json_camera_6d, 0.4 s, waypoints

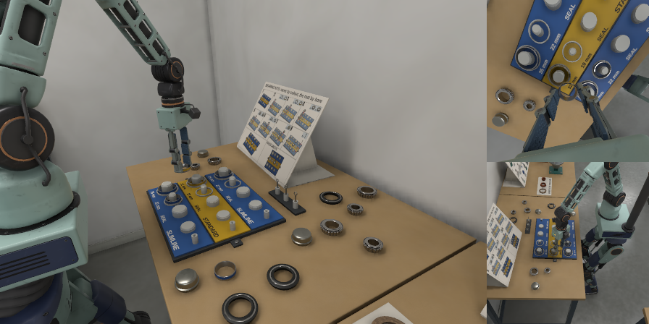R -191 1 907, 6 91 41, -32 40 -86, 44. Base. Camera 435, -6 -91 -40
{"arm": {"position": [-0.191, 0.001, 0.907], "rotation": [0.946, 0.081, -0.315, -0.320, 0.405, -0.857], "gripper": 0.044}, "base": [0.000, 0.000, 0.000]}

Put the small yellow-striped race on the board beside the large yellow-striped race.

{"arm": {"position": [-0.125, 0.035, 0.861], "rotation": [0.945, 0.077, -0.318, -0.322, 0.402, -0.857], "gripper": 0.036}, "base": [0.000, 0.000, 0.000]}
